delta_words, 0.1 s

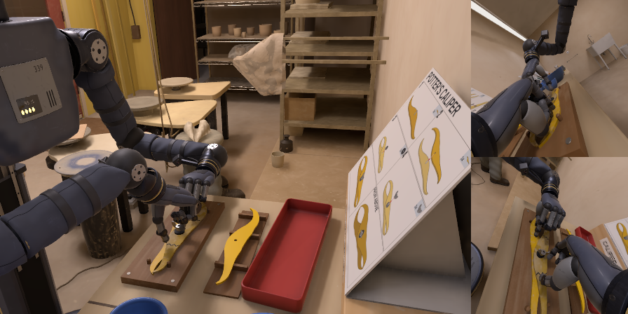R -151 488 722, 1 100 0, 63 0 78, 22, tips 15 19 124, 16 68 124, 6 44 74, -10 41 66, -21 39 59. L -145 512 819, -19 72 -67, 19 70 69, 0, tips 21 -44 80, 17 -48 124, 6 -44 74, -10 -40 66, -22 -39 59. Camera 1340, -2 40 91, 100 4 0

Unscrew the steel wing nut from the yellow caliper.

R right 4 away 19 ccw 1 open 3t500500500i498506501m500500500r500500500l500500500 L down 4 tipaway 0t500499500i501503499m500500500r500500501l500501501
